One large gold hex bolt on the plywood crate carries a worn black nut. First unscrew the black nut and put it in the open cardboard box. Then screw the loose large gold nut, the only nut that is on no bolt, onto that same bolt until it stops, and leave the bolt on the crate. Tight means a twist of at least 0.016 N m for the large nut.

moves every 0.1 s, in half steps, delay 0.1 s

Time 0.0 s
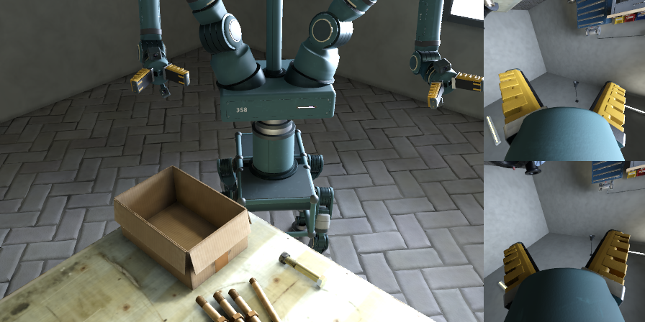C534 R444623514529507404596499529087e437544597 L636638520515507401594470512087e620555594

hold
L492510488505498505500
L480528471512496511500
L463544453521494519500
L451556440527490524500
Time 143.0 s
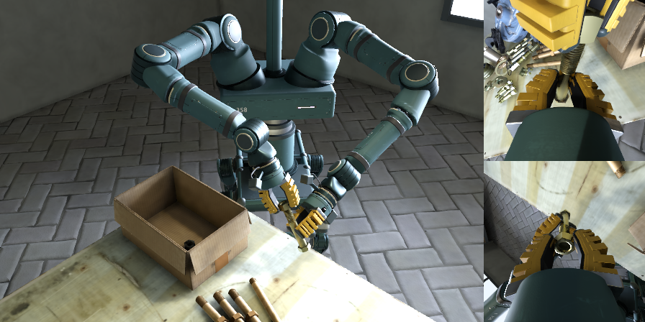C534 R520687470540586470412546513028e435618531 L528704465433541438457547577016e616638541

R502500500537576473500e500504500
R502500502544592469500
R500500500544596469500e498508500
R500498500546598467500
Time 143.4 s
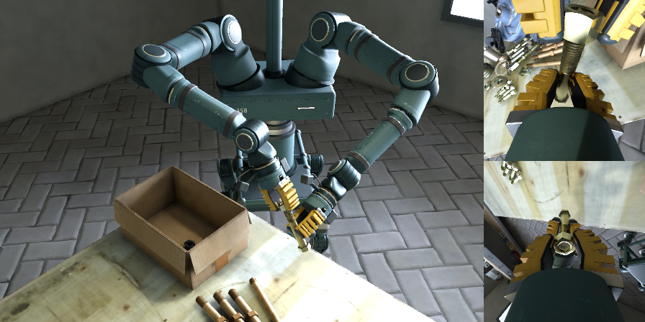C534 R520687470540587470444549567028e435618531 L528704465433541438457547577016e616638541

R500500500546596467500
R500504500544594469500
R502500500544596469500
R500498500546596467500
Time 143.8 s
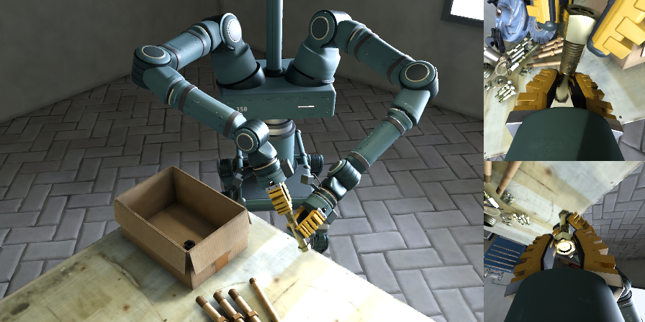C534 R520687470540587470517525595028e434619531 L528704465433541438457547577016e616639541

R500500500546596467500e498506502
R500500500544596467500
R500500500544596469500e498506502
R500498500544594469500
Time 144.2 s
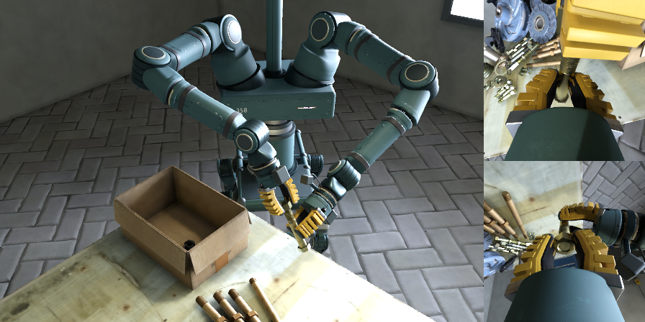C534 R520687470540586470578484561028e434620531 L528704465433541438457546577016e616638541

R500502500546596467500
R500500500546598467500e498510500
R500500500546596467500
R500500500546598467500
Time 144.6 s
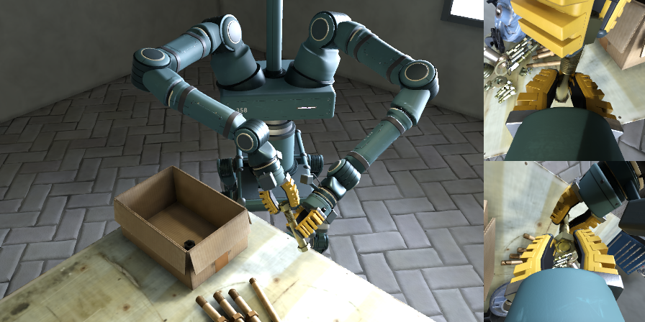C534 R520687470540587471588454485028e434621531 L528704465433541438457546577016e616638540

R500502500546596467500
R502500500546596467500
R500500500541588470518e500506500
R500500500526556483500
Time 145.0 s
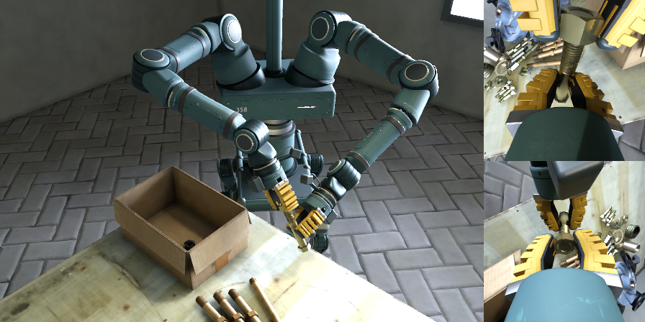C534 R520687470541586471540454420028e434622531 L528704465433541438457547577016e616638540

R500500500510520494500
hold
hold
R500500500500500500500
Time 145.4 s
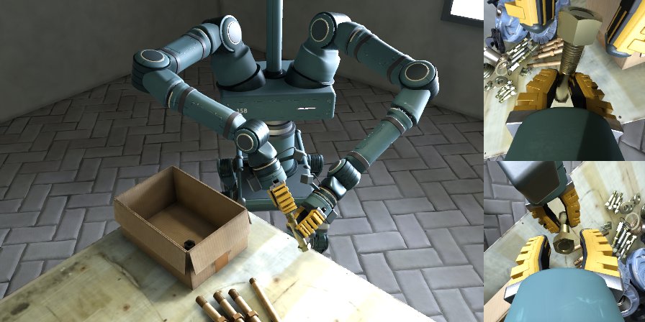C534 R520687470541586471523459412046e434622531 L528704465433541438457547577016e616638540

R500500500498494502500
R500500500481460514500
R500500500463424527500e500498500
R500500502456408531500
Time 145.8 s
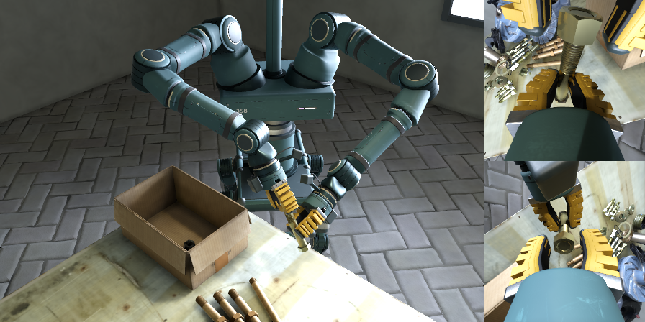C534 R520687470540587470544453423046e434622531 L528704465433541438457547577016e616638540

R500500502456404531500
R502500500454402533500
R500498498454406531500e500498500
R500498500454404531500
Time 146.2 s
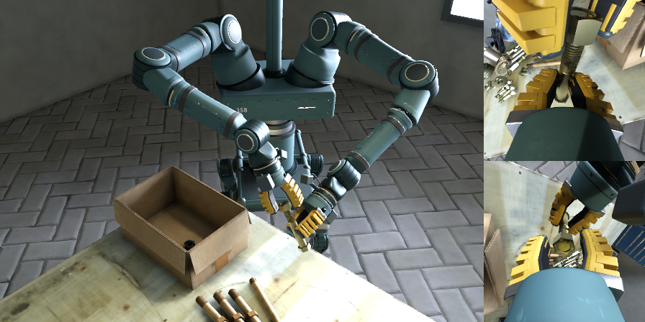C534 R520687470540587470589455491046e434620531 L528704465433541438457547577016e616638540

R498500502456404531500
R500500500454402533500e500500500
R500500500454404533500
R500500500454404533500
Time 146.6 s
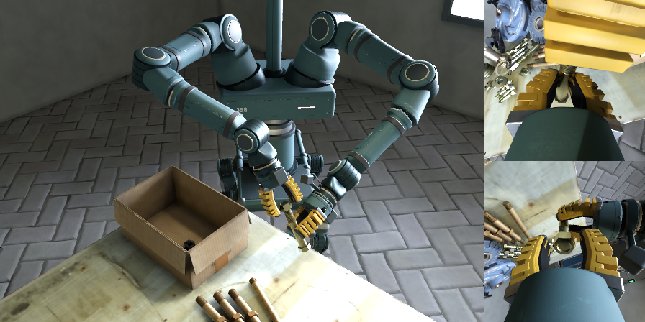C534 R520687470541587471575486564046e434620531 L528704465433541438457547577016e616638541

R500500500454406531500
R500500500454404531500e500500500
R500500500456406531500
R500500500454404533500
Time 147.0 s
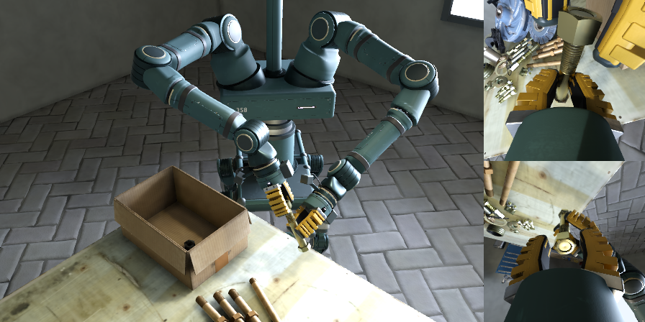C534 R520687470541586471512527596046e435619531 L528704465433541438457547577016e616638541

R500498500454404533500e500498500
R500498502456404533500
R500500500456404531500
R502500500454406531500
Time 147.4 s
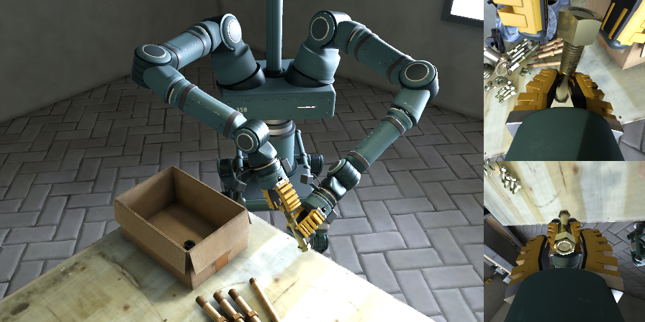C534 R520687470540587471441549564046e435618531 L528704465433541438457547577016e616638541

R500500500457410530500e500500500
R500500502473444519500
hold
hold
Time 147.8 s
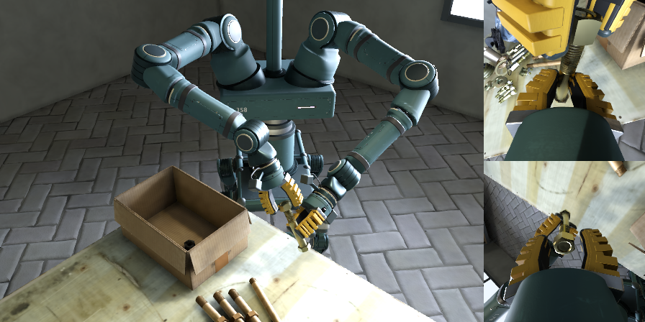C534 R520687470541586470412546512046e435618531 L528704465433541438457547577016e616638541

hold
R500500500500500500476
hold
hold
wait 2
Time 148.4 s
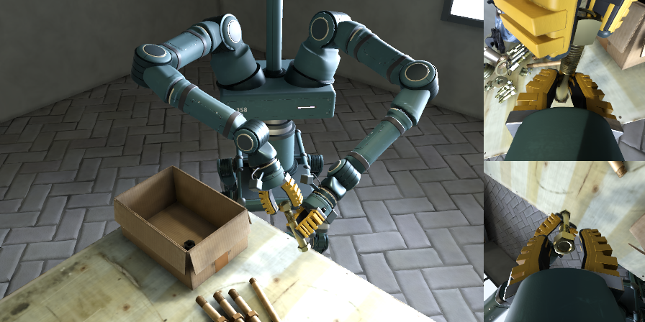C534 R520687470541586470412546512037e435618531 L528704465433541438457547577016e616638541

hold
R500500500510522494500
R500500500529560480495e500502500
R500500500541586470500
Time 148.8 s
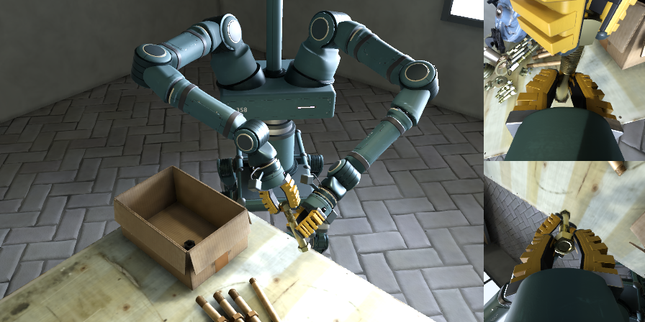C534 R520687470541586470414547519028e435618531 L528704465433541438457547577016e616638541

R500500500546596467500e498510500
R500500500546594469500
R500500500546596469500
R500502500546596467500
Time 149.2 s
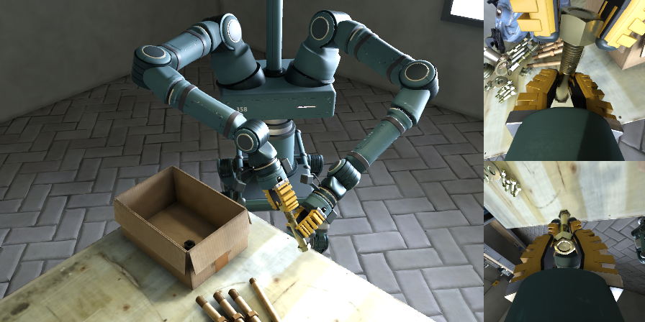C534 R520687470541587471461546580028e435619531 L528704465433541438457547577016e616638541

R500500500544596467500e498504502
R500500500544598467500
R500500500544594469500e500504500
R500498500546596467500
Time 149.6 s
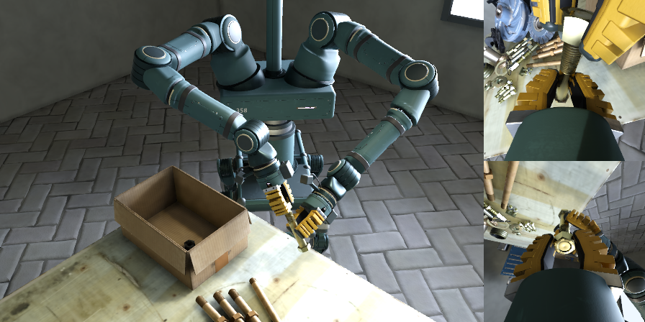C534 R520688470541586470535515592028e435619531 L528704465433541438457547577016e616638540

R500500500546596467500e498510500
R500500500546596469500
R500502500546598467500
R500502500546596467500
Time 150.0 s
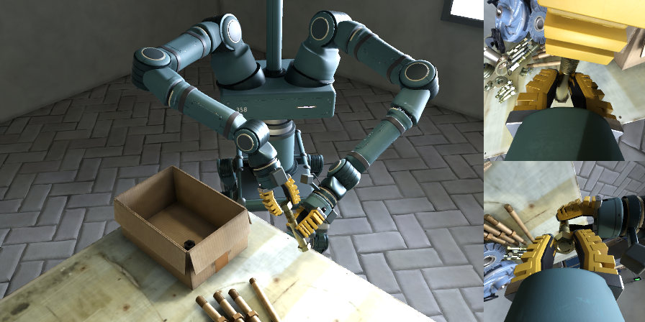C534 R520687470540587470586475544028e434620531 L528703465433541438457547577016e616638541

R500500500546596467500e498506502
R500500500546596469500
R502500502546596469500e498506502
R502498500544596467500
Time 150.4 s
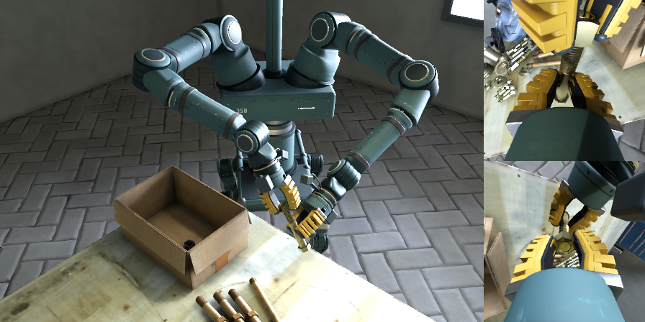C534 R520688470540587471580451466028e434621531 L528704465433541438457547577016e616638540

R502500500544594467500e496512501
R500500500534574475518
R500500500517538487500
hold
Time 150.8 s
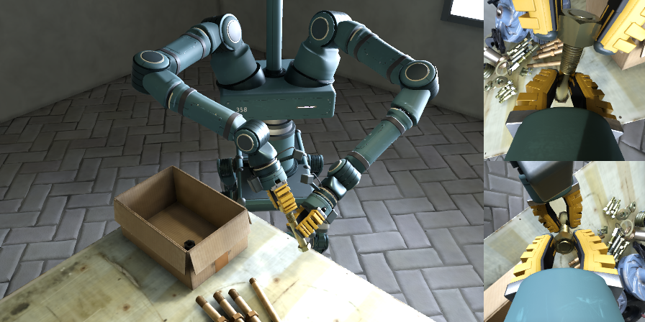C534 R520687470541586470527457414028e434623531 L528703465433541438457547577016e616638541

hold
hold
hold
R500500500490478508500
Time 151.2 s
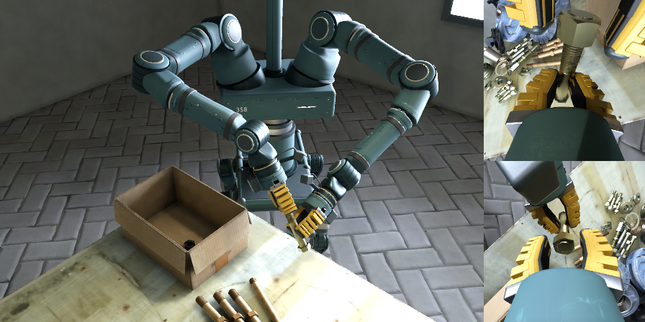C534 R520687470541586470523459412046e434623531 L528704465433541438457547577016e616638541

R500500500473440521500
R500500500459414530500
R500500500454404533500e500500500
R502500502454402531500
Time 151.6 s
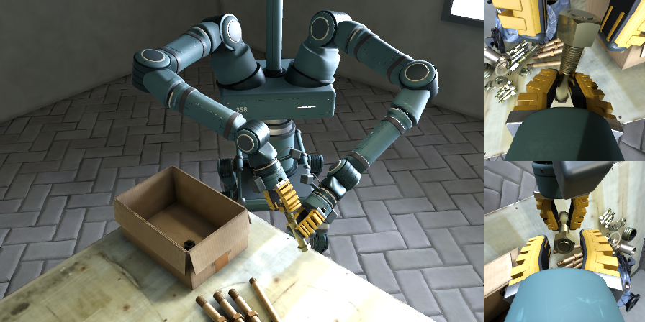C534 R520688470540587470559451436046e434621531 L528704465433541438457547577016e616638541

R500500502456404531500
R500500500454404533500
R500498500454404533500e502498498
R500500500456406531500
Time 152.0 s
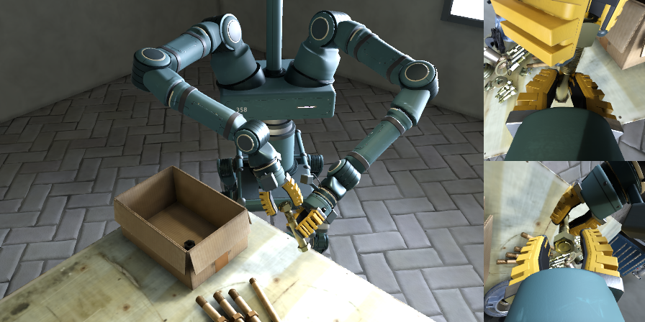C534 R520688470541586470591461511046e435620531 L528704465433541438457547577016e616638541

R500500500456404531500
R500500500454404533500
R498500500452402533500e500500500
R500500500454406531500
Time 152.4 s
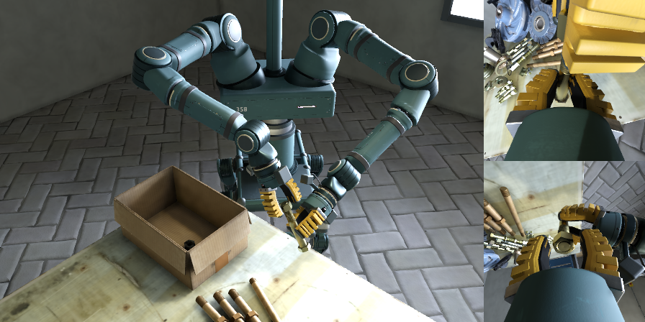C534 R520688470540587471563497578046e435619531 L528704465433541438457547577016e616638541

R500500500456404533500
R500498500456406533500
R500498502454402533500e500500500
R500500502454404531500
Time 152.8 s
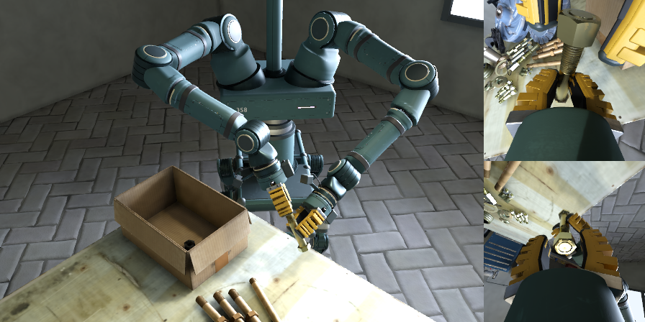C534 R520688470540587470493535593046e435618531 L528704465433541438457547577016e616638540

R500500500456404531500
R502498500456404533500
R500500500454406531500e500500500
R500500500464426525500
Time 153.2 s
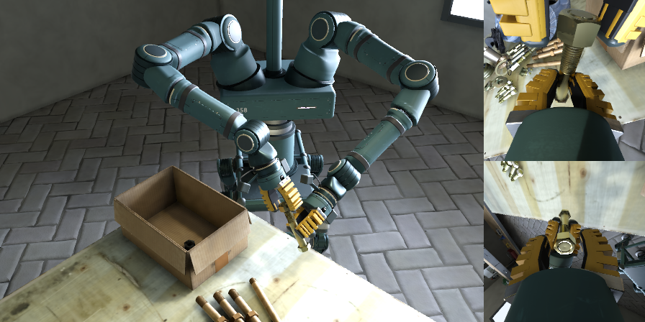C534 R520687470540587471428550548046e435618531 L528704465433541438457547577016e616638540

R500500500483462513500
hold
hold
hold
